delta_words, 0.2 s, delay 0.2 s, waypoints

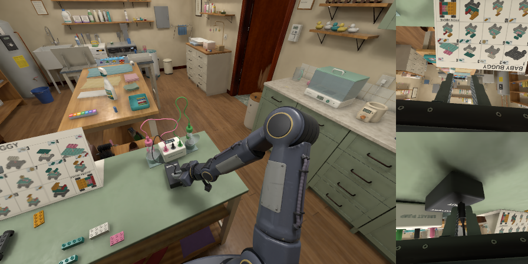R -99 626 440, -68 64 35, -46 -1 -89, 12. L -551 340 245, -25 56 79, -95 0 -30, 30. Base. Camera 691, 0 63 77, 100 0 0

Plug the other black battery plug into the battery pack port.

R down 10 tipnear 1 close 12 L near 1 tipnear 1 B501499500
